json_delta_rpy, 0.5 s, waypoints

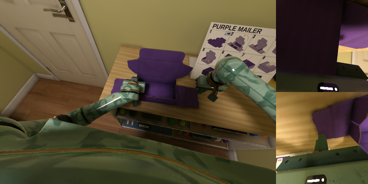R 461 -245 69, 13 1 -99, -4 100 0, 0. L 480 96 27, 74 2 -67, -4 100 -1, 2. Base. Camera 124 13 571, 47 10 -88, 21 -98 0

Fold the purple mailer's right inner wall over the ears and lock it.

{"right": {"position": {"x": 21.6, "y": -34.2, "z": -24.0}, "rotation": {"roll": 0.4, "pitch": -7.3, "yaw": 0.0}}, "left": {"position": {"x": 0.2, "y": 1.5, "z": -6.8}, "rotation": {"roll": 0.3, "pitch": -2.3, "yaw": 0.2}, "grip": 0.00}, "base": {"forward": -0.1, "left": 0.5, "turn_left": 0.0}}
